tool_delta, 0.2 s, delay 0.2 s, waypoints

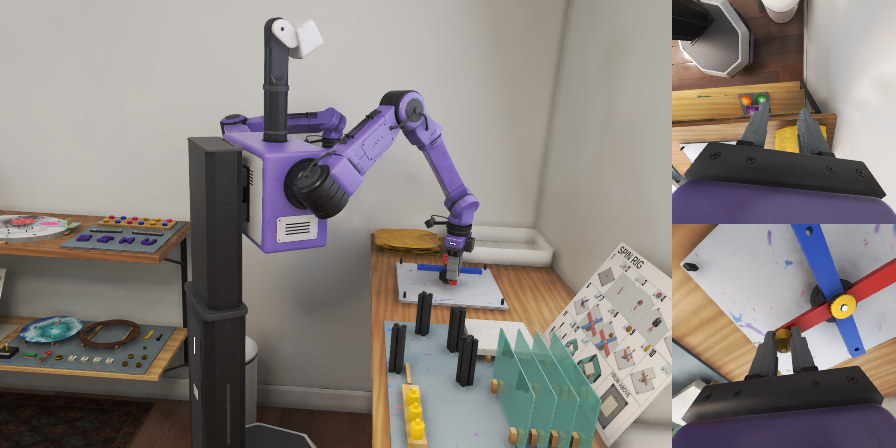R 361 590 1530, 1 100 5, 45 -5 89, 22. L -1 435 1941, 0 100 0, 31 0 95, 40. Base. Camera 666, 1 29 96, 100 -5 0

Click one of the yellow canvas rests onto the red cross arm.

R500499514498501500478 L499500500500498499500 B500500500
